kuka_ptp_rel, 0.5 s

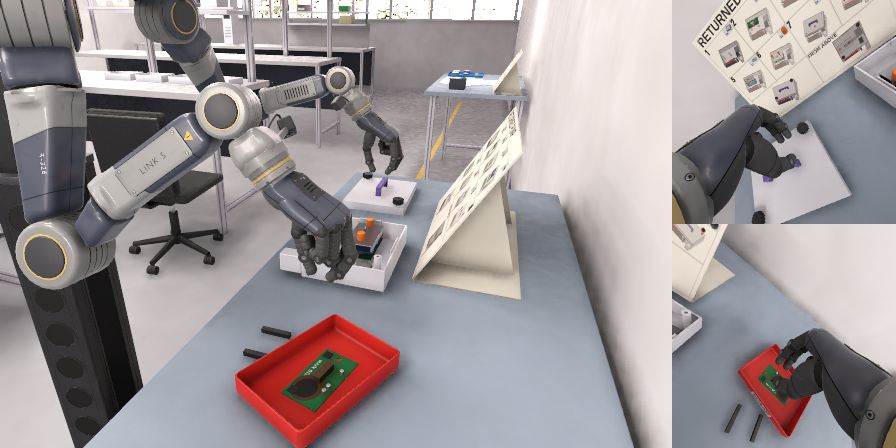R joints 59 15 -56 117 3 -89 17, 452 -264 138, 0 0 -100, 96 -27 0, 16, tips 15 31 124, 24 62 126, 6 62 125, -10 40 66, -22 39 60. L joints 61 40 -61 88 42 -69 -10, 545 300 106, 1 -1 -100, -97 25 -1, 25, tips 15 -27 124, 24 -67 125, 7 -67 125, -10 -40 65, -22 -40 59. Torso joints 680. Base. Camera 504 -794 447, -6 91 -42, 100 7 1

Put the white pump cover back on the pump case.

R: PTP_REL {A1 0.05, A2 -0.06, A3 0.00, A4 0.06, A5 -0.02, A6 0.00, A7 -0.06}
R: GRIP(16.0)
L: PTP_REL {A1 1.37, A2 1.28, A3 2.64, A4 -10.87, A5 4.79, A6 4.54, A7 -11.00}
L: GRIP(24.8)
